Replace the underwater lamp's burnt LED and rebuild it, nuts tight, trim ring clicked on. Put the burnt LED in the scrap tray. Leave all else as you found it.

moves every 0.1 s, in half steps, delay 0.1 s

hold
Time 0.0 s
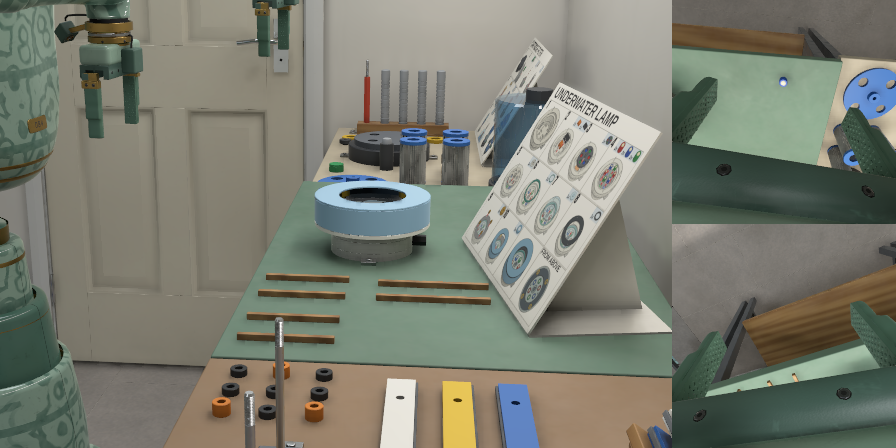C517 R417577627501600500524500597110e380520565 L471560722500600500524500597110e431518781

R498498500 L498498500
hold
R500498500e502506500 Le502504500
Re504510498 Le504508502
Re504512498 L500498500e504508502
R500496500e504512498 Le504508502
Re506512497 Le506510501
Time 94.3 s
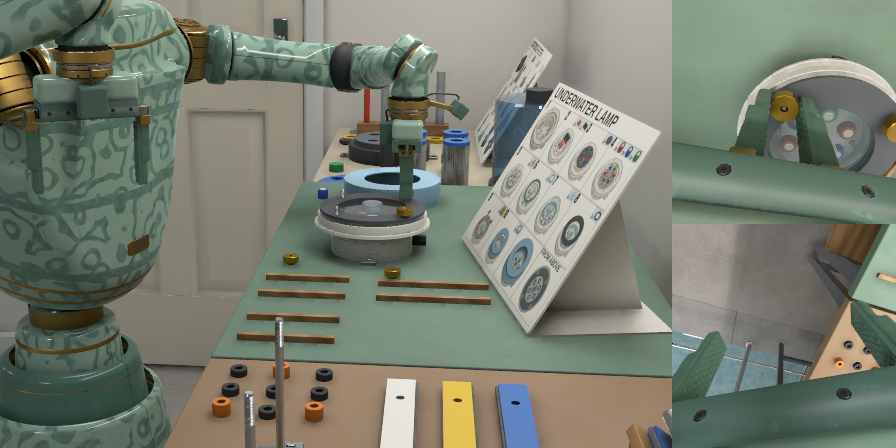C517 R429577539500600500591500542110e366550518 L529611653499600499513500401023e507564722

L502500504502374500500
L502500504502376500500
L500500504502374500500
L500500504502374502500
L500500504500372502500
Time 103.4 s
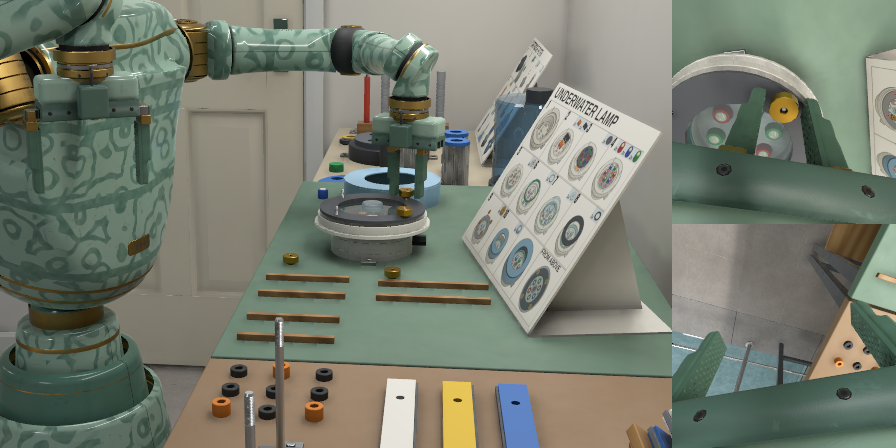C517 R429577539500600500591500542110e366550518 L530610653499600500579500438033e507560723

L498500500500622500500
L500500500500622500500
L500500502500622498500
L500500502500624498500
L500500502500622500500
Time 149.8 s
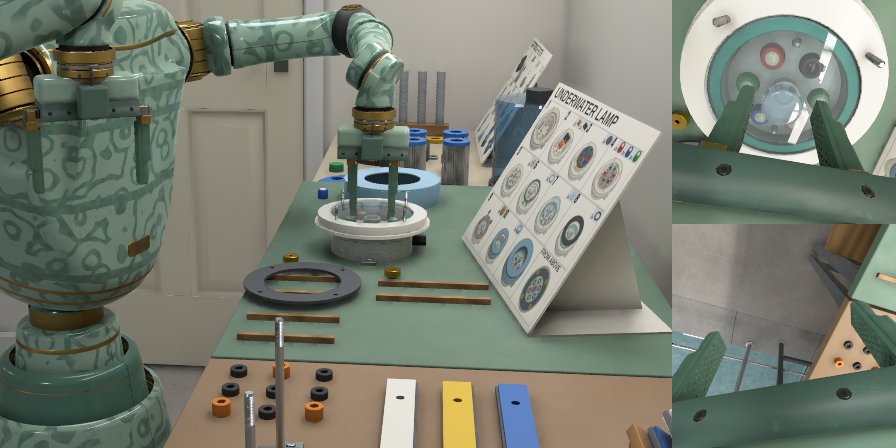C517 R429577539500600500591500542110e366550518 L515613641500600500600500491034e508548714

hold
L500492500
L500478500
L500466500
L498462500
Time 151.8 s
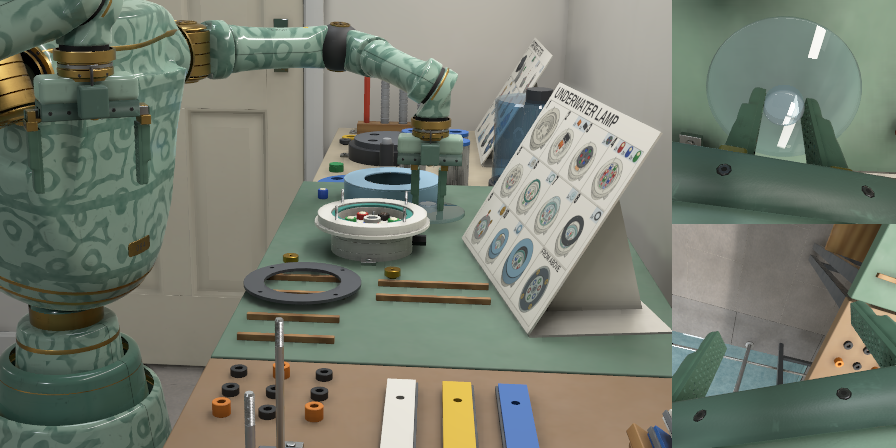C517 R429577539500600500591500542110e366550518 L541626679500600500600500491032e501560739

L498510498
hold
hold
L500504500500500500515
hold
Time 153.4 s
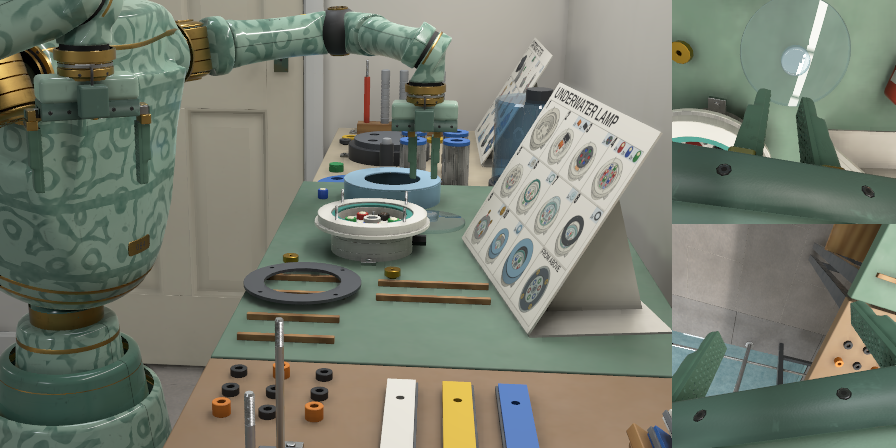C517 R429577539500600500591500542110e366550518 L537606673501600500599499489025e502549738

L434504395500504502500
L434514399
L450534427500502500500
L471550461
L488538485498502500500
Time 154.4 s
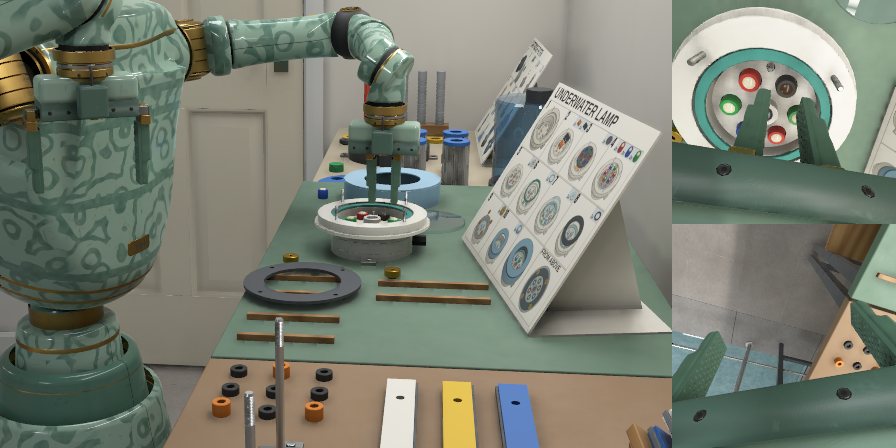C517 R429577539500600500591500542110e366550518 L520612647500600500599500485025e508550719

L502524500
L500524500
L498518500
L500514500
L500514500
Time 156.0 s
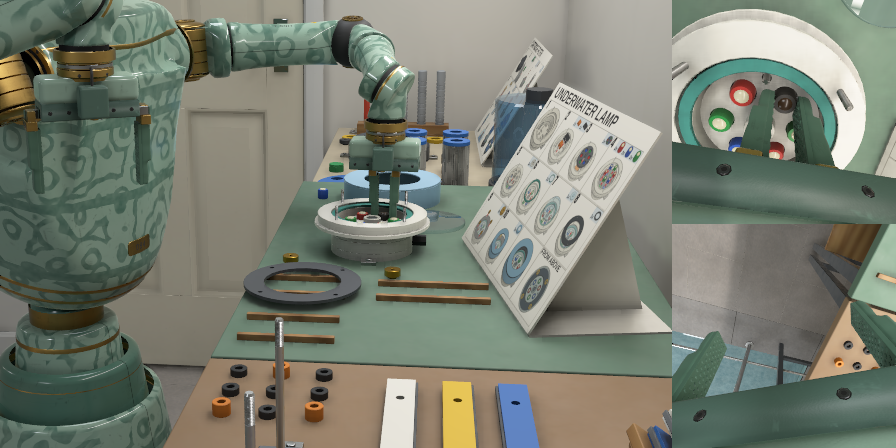C517 R429577539500600500591500542110e366550518 L520618647500600500599500485018e508553719

L500470500
L500464502500504500500
L509440507500522498500
L524422517501544494500
L559438542501558492500
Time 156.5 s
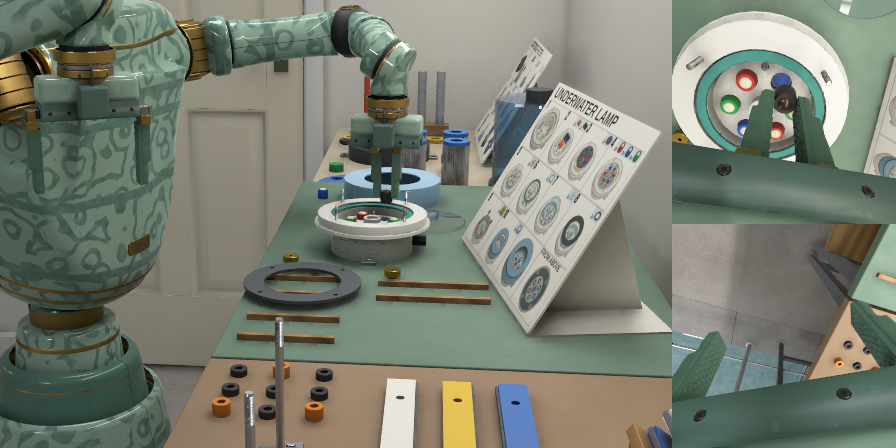C517 R429577539500600500591500542110e366550518 L523604649502600500595498470018e507547721

L592470566501562494500
L609492578503562494500
L612498580503560492500
L612500580503560490500
L612500580505560489500
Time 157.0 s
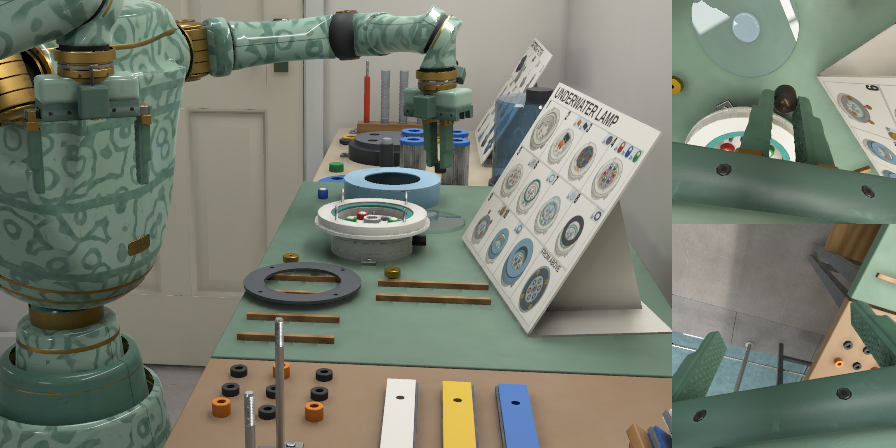C517 R429577539500600500591500542110e366550518 L550600667507600499564495423018e505553729

L614502582505560489500
L612506580505560489500
L603526575509564489500e505520477
L588548563509568487500e507524475
L557570540509560487500
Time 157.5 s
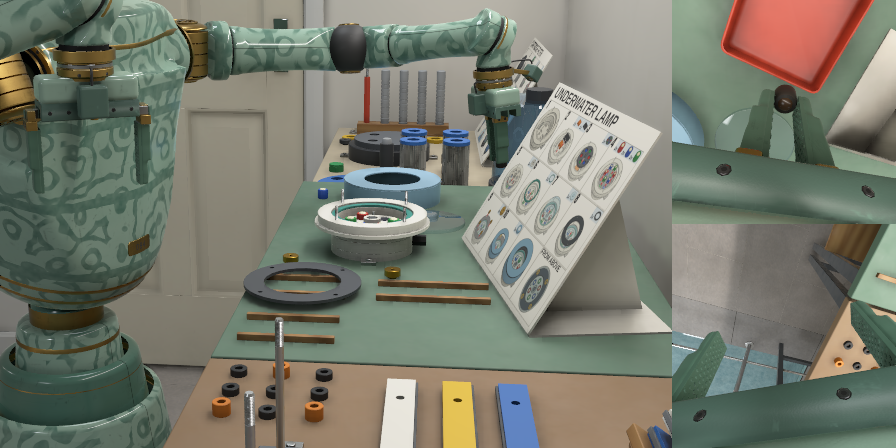C517 R429577539500600500591500542110e366550518 L577605686513599498511497401018e507559724

L526576519507546489500
L509550505505526493500
L502518500
hold
L498502500
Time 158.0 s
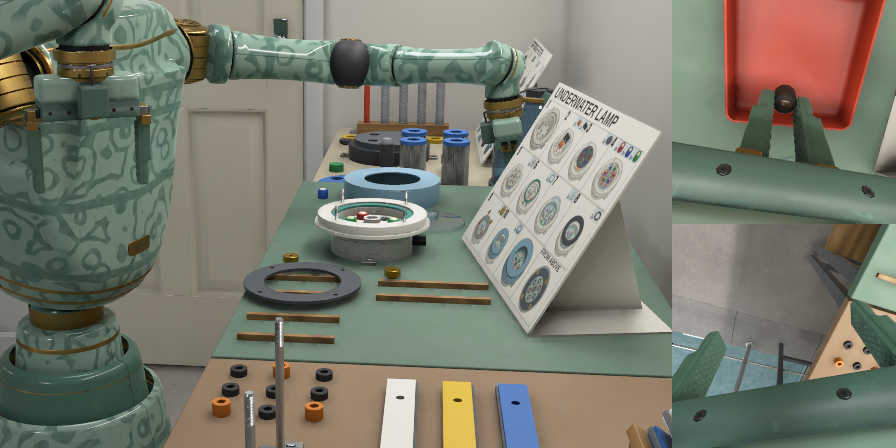C517 R429577539500600500591500542110e366550518 L581616689517599498489500401018e507564723

L498502500498494500500
L500500500494466501500
L500498500488434501500
L500500498484408504500
L502500498482392504500
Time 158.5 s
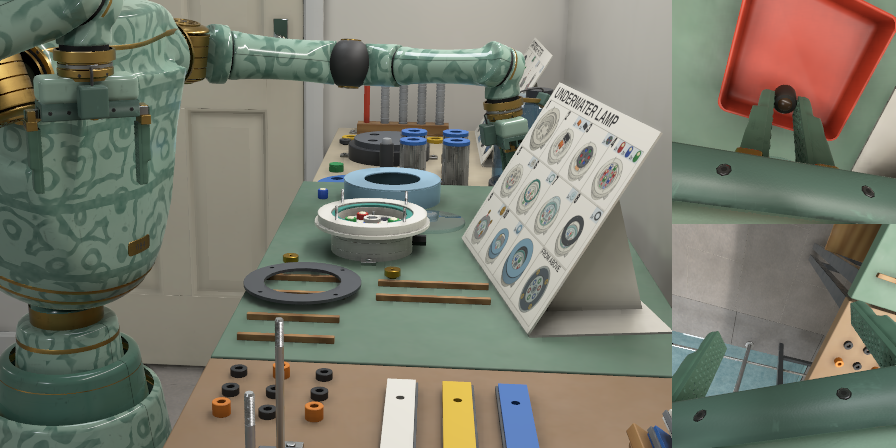C517 R429577539500600500591500542110e366550518 L581616689517599498531493405018e507564723

L502500498482384504500
L500500498482382504500e503488492
L500502498482382504500
L502500498480380504500
L502502498480380504500
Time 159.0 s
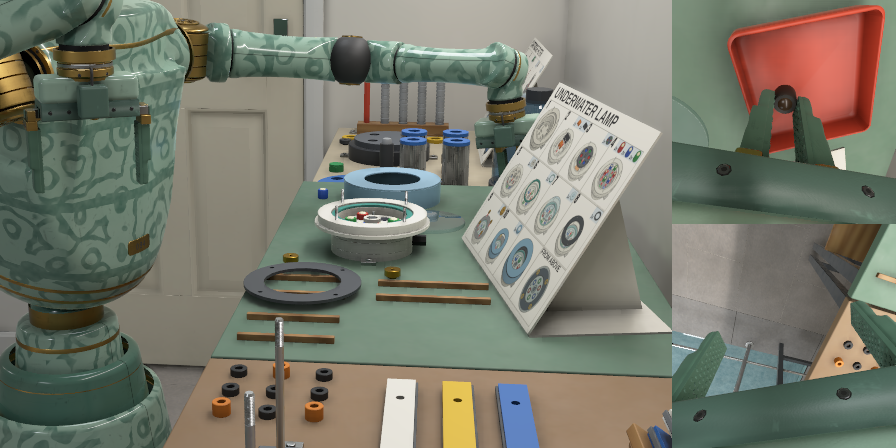C517 R429577539500600500591500542110e366550518 L581617688515599498598485484018e507562721

L502502500482382504500
L500504498482384504500
L500504498482384504500e505490493
L500506498485382506500
L500508498485384506500
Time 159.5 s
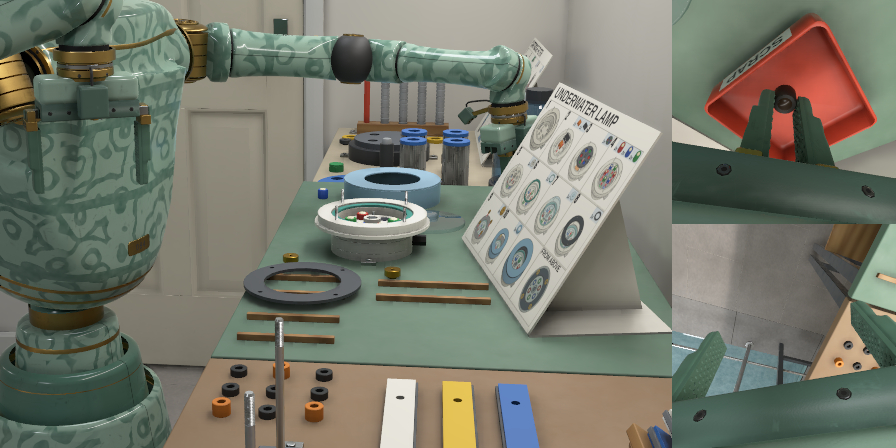C517 R429577539500600500591500542110e366550518 L582618688514599498568492573018e508561719

L500522498488408503500
L500534500492436501500
L500536500496466500500
L500528500498488500500
L500514500
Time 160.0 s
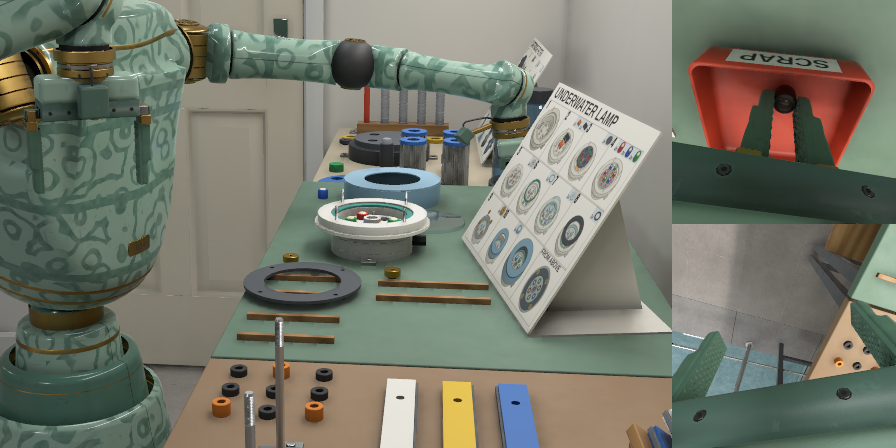C517 R429577539500600500591500542110e366550518 L582626687513599499512500599018e508564716

hold
hold
hold
L498504502500500500510
L498504502500500500509
hold
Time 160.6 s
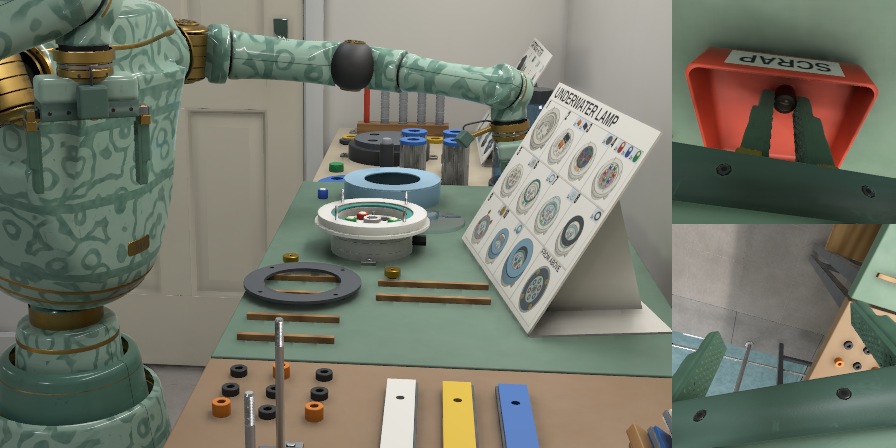C517 R429577539500600500591500542110e366550518 L582626687513599499511500599027e508564716

hold
L500490500
L500476500
L500464500
L498460500
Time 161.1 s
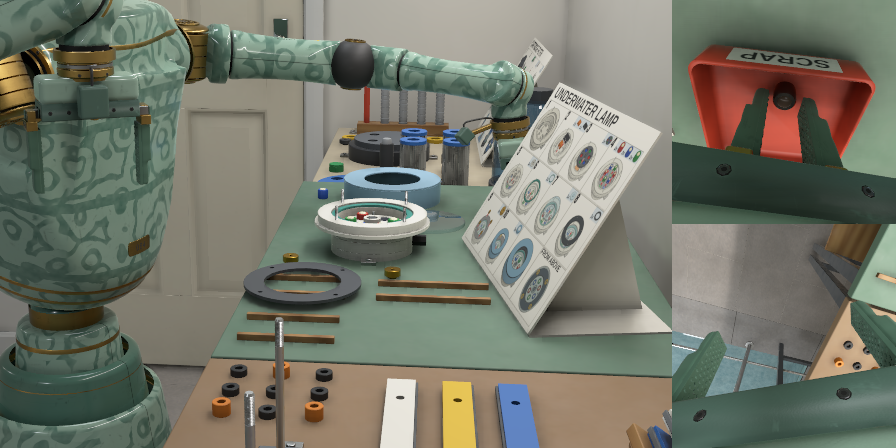C517 R429577539500600500591500542110e366550518 L582622687513599499512500599027e508563717

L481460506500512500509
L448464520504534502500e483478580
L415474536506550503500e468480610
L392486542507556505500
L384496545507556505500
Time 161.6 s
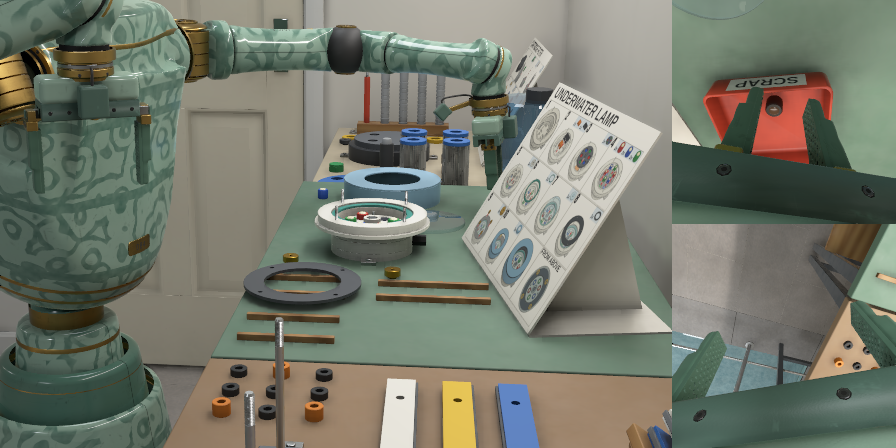C517 R429577539500600500591500542110e366550518 L567615693511599499541497591036e502558738

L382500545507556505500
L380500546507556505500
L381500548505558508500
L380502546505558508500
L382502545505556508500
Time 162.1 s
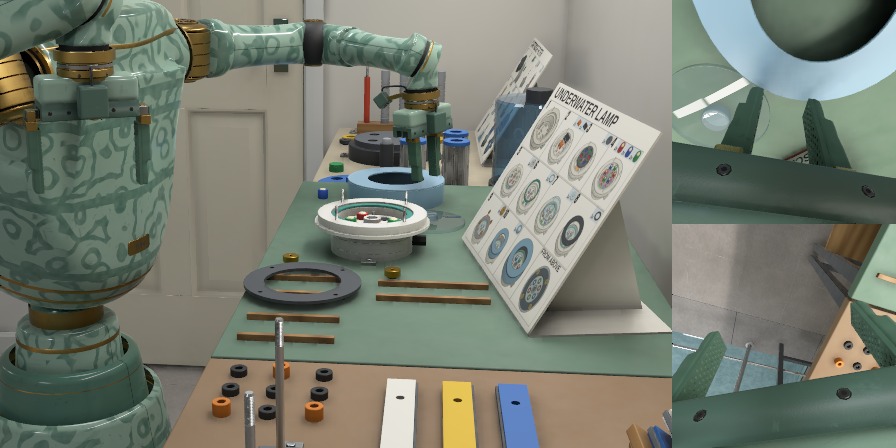C517 R429577539500600500591500542110e365550518 L536615705508600499581494559036e485558762

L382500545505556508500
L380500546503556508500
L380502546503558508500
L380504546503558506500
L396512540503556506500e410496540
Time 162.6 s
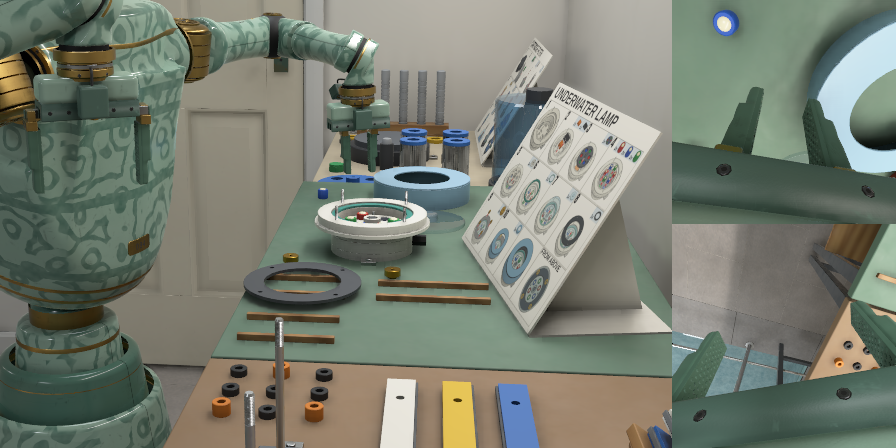C517 R429577539500600500591500542110e366550518 L506615717503600499599497512036e462556777

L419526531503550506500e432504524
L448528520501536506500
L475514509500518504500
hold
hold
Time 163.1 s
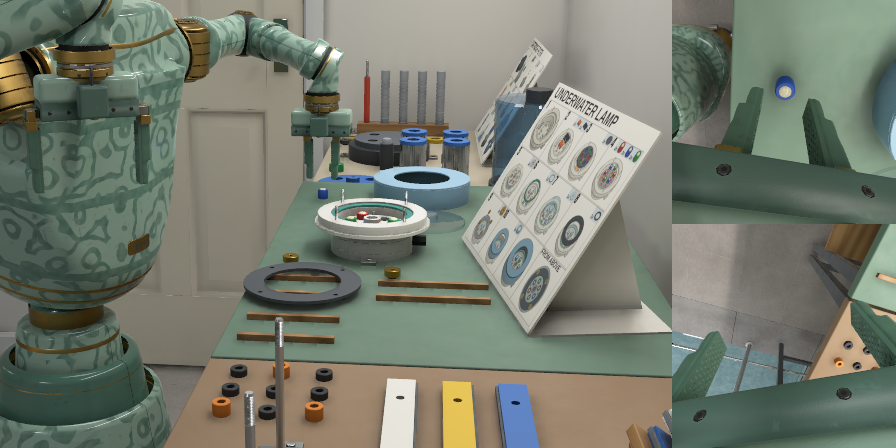C517 R429577539500600500591500542110e365550518 L494619722500600500599500485036e451556781

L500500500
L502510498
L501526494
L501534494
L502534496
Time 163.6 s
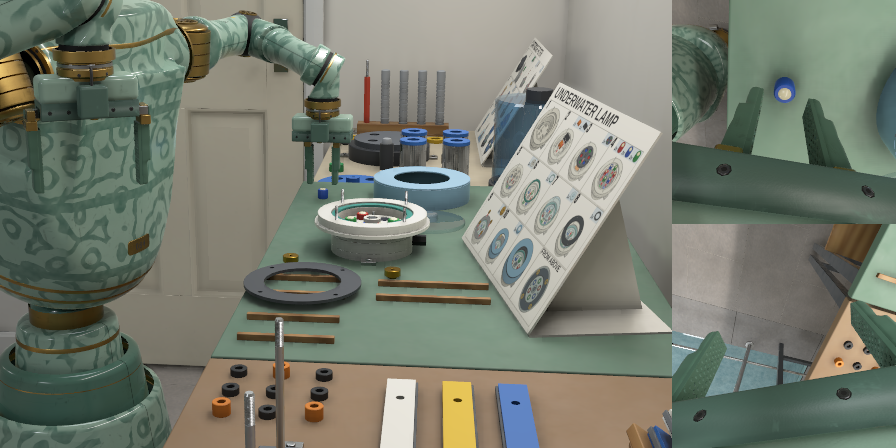C517 R429577539500600500591500542110e365550518 L494624721500600500599500485036e453556780

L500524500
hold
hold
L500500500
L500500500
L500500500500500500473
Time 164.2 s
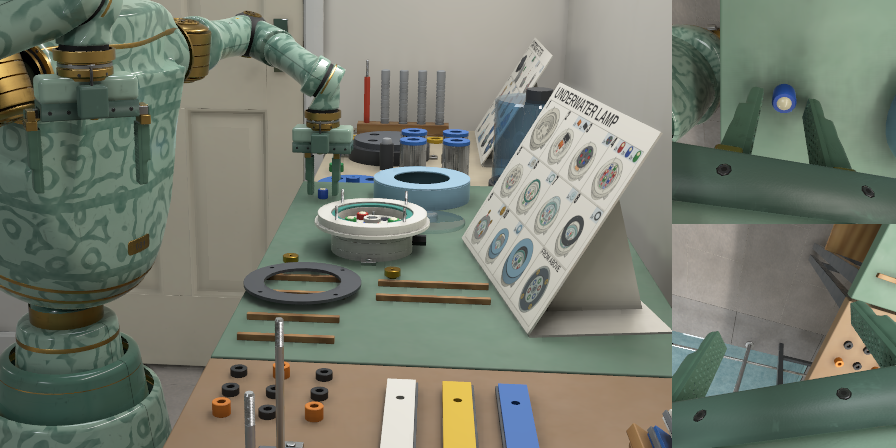C517 R429577539500600500591500542110e365550518 L494627721500600500599500485036e454556780

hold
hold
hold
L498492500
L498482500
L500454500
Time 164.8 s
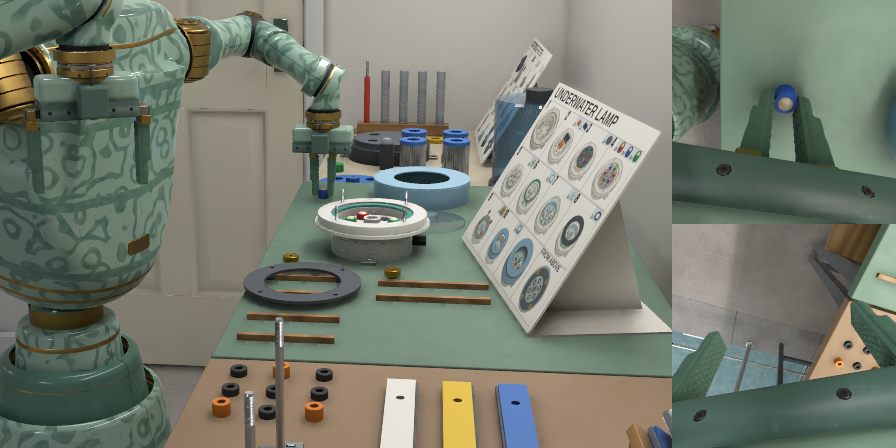C517 R429577539500600500591500542110e365550518 L494626721500600500599500485018e454556780

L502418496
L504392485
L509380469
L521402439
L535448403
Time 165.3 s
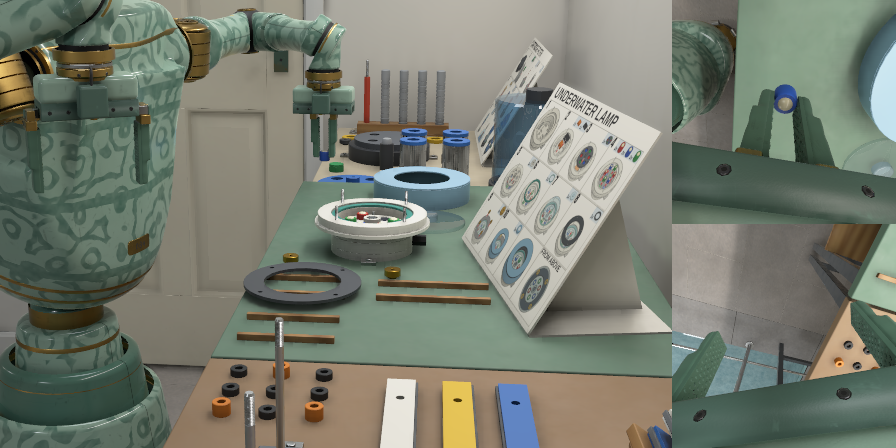C517 R429577539500600500591500542110e366550518 L496602716501600500599499486018e461554777

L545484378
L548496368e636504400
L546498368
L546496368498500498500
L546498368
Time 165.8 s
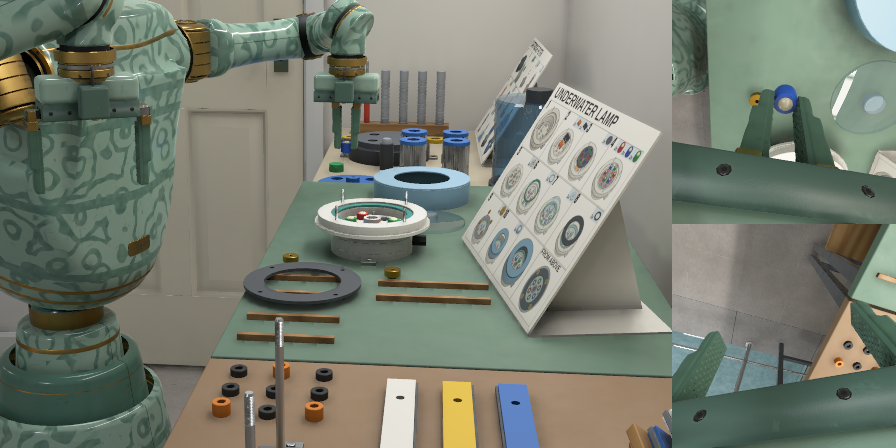C517 R429577539500600500591500542110e366550518 L507598685500600501599501486018e494555751

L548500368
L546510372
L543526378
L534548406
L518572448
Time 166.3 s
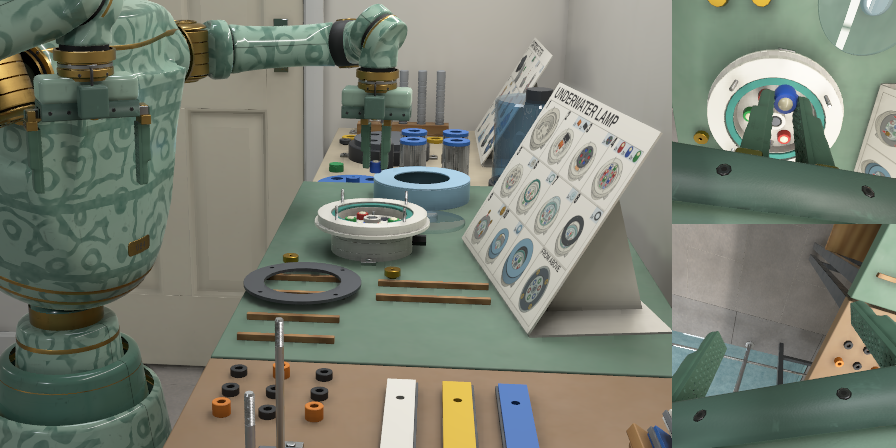C517 R429577539500600500591500542110e366550518 L519602652499600501599501486018e508558721

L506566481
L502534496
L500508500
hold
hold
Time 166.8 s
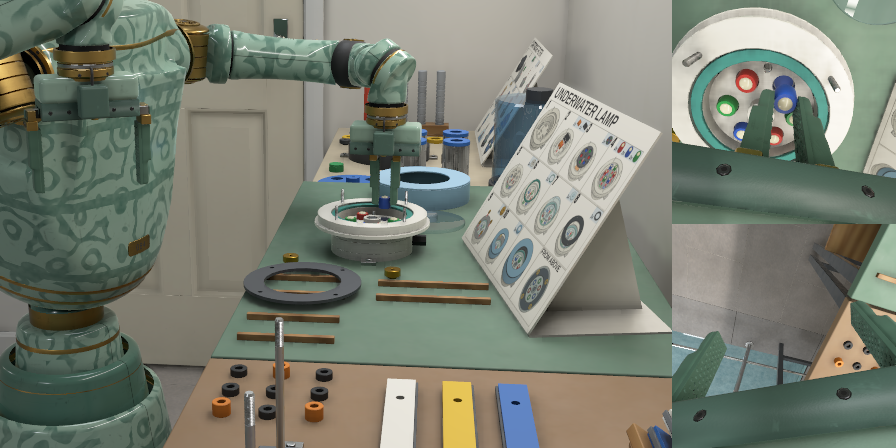C517 R429577539500600500591500542110e366550518 L520612647500600500599500486018e508564719

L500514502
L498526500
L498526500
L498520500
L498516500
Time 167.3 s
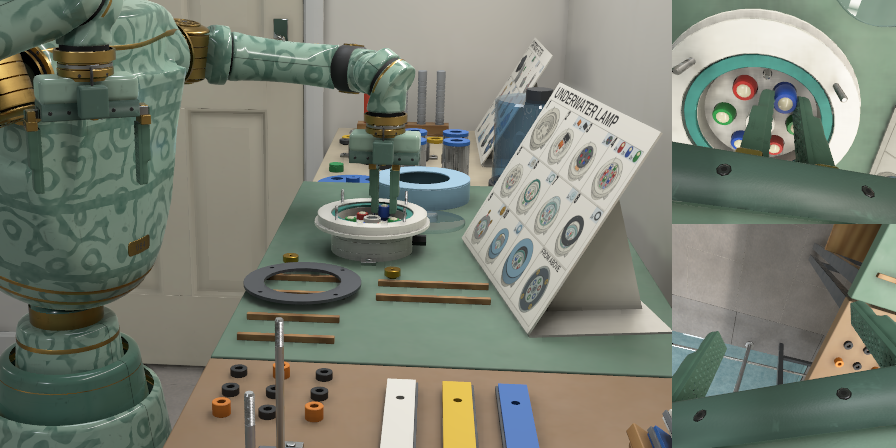C517 R429577539500600500591500542110e366550518 L520617647500600500599500485018e507567719

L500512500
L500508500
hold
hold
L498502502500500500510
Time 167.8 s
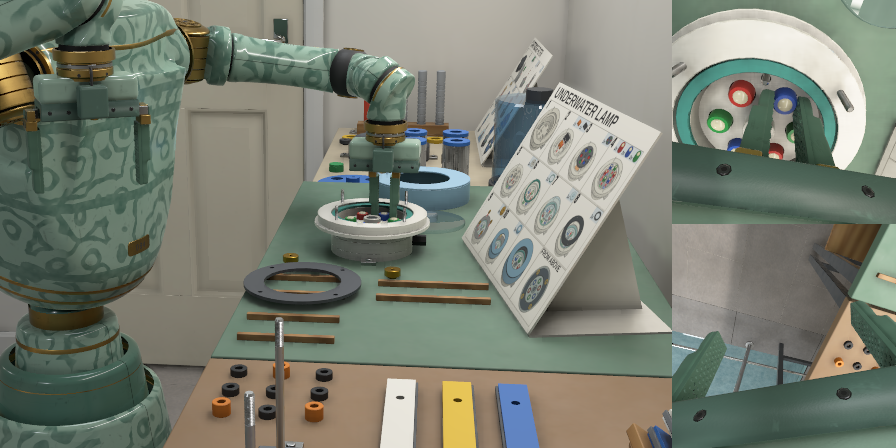C517 R429577539500600500591500542110e366550518 L520619647500600500599500486019e507568719

L498502502500500500506
hold
hold
L498492500
L498476500
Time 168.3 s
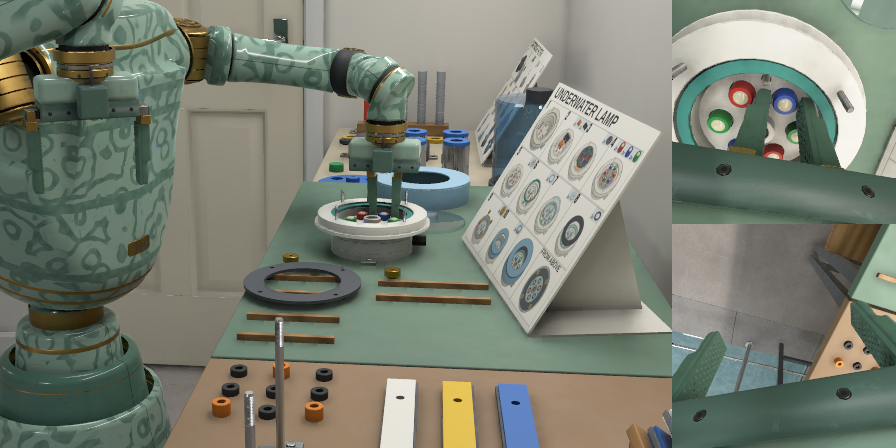C517 R429577539500600500591500542110e366550518 L520619647500600500599500486025e507568719

L505450508500500500525
L512428521500498500500
L527428545
L546448573500498500500
L561476594500496500500
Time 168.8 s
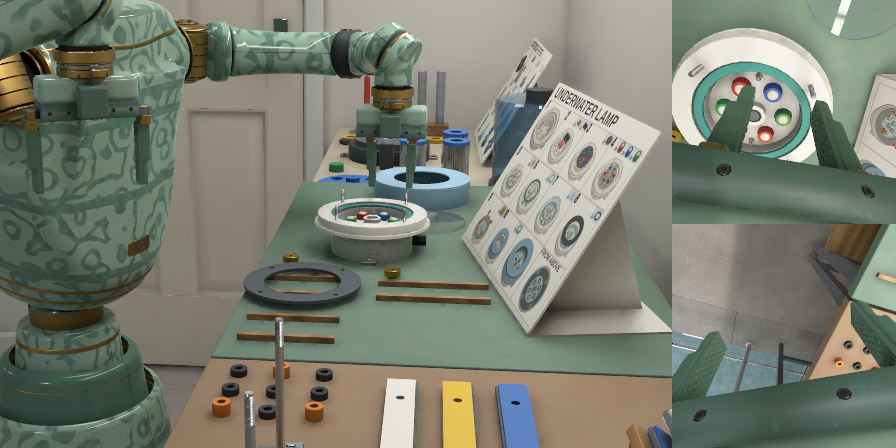C517 R429577539500600500591500542110e366550518 L526604656500600500599500487050e506558726

L566498601
L559526596500496500500
L549560577500496500500
L534580555e485550524
L517580528502498500500
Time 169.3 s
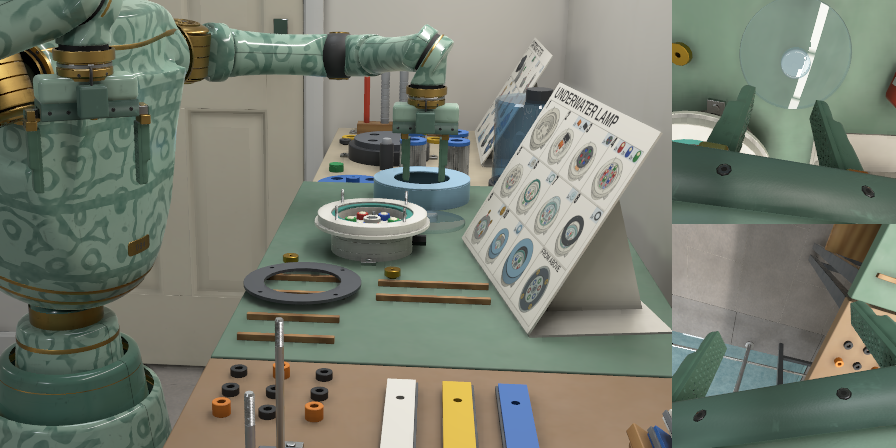C517 R429577539500600500591500542110e366550518 L540613678499600500599501490050e501565739

L505560509
L500528500500498498500
hold
hold
hold
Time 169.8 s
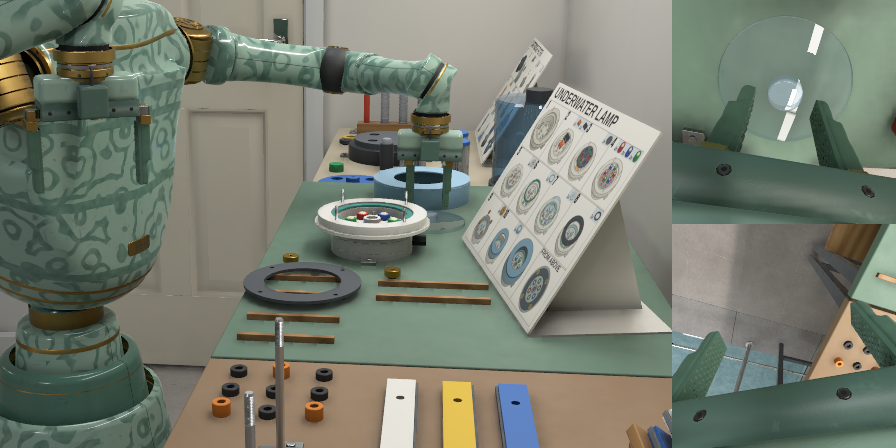C517 R429577539500600500591500542110e366550518 L541621679500600500600500491050e500569740

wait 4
L500508500
L502518500
L502528500
L500528500
L498518500
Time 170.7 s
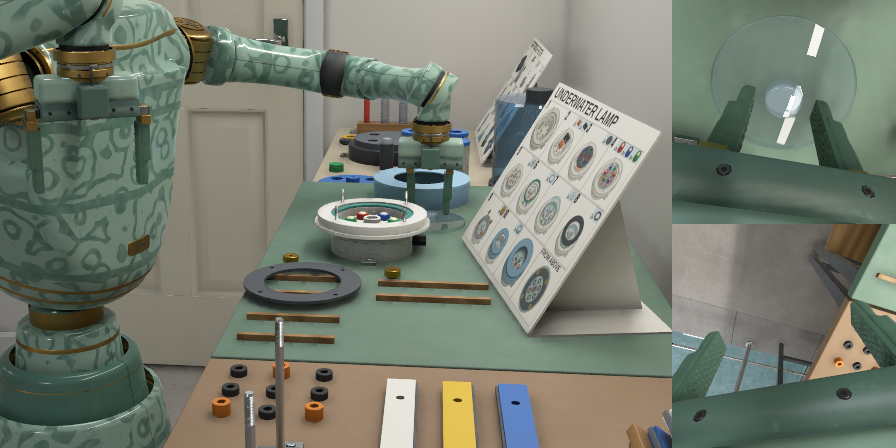C517 R429577539500600500591500542110e366550518 L541627679500600500600500491050e500572739

hold
hold
hold
L500500500500500500470
hold
hold
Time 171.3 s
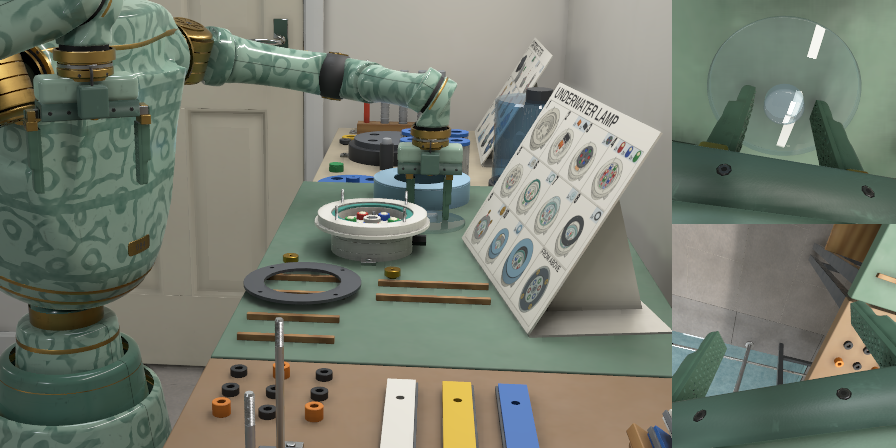C517 R429577539500600500591500542110e366550518 L541627679500600500600500491033e500572739

hold
L498488500
L498470500
L498440500
L498408496
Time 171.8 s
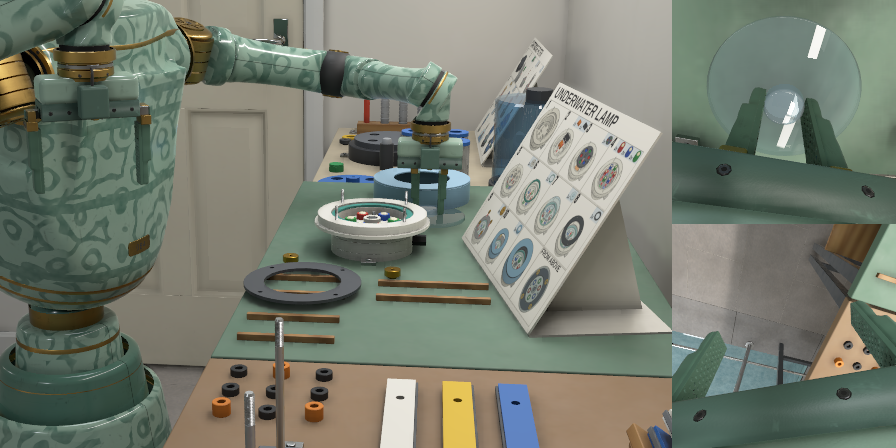C517 R429577539500600500591500542110e366550518 L541621679500600500600500491032e500569739

L488392481
L471388459
L452412433
L437454408
L425486390
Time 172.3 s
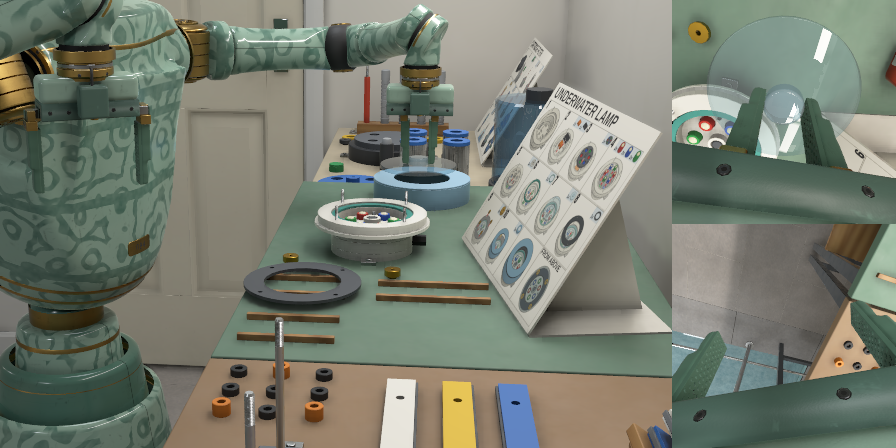C517 R429577539500600500591500542110e366550518 L532599666500600500600500491032e504557732

L423498386
L428510395
L440532414
L459546442
L481548474
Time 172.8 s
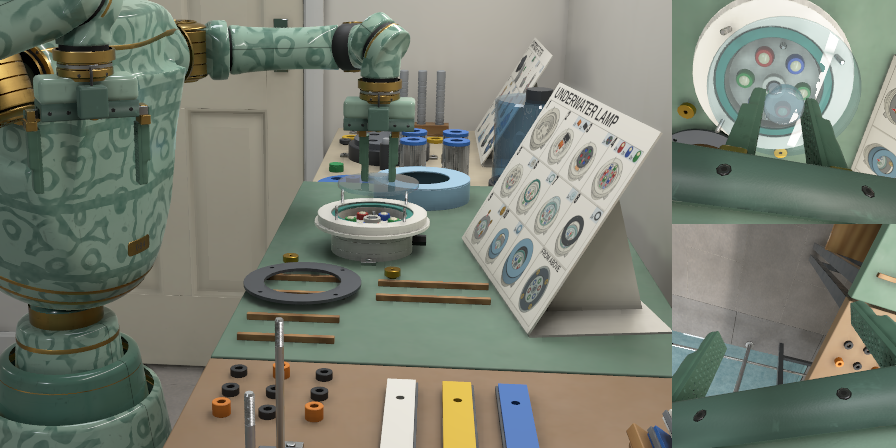C517 R429577539500600500591500542110e366550518 L516605642500600501600500491032e509557714

L495534494
hold
hold
hold
L500506502
L500512502e498518500
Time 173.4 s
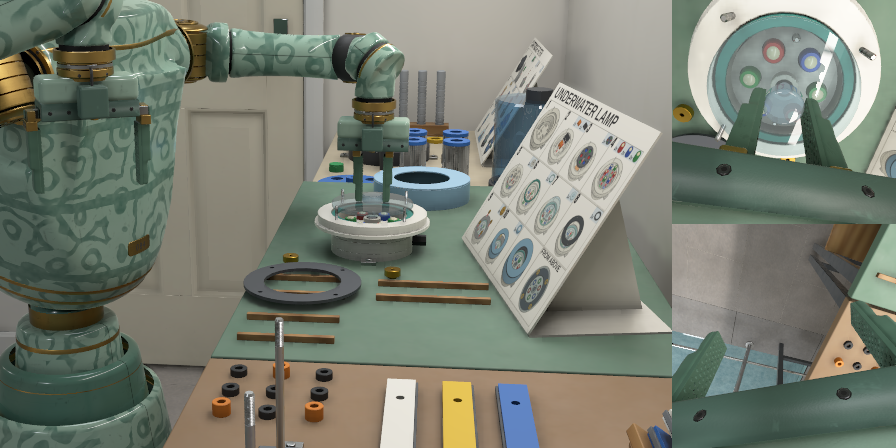C517 R429577539500600500591500542110e366550518 L515609641500600500600500491032e509561714

L500516500e498520500
L498514500
L498510500
hold
hold
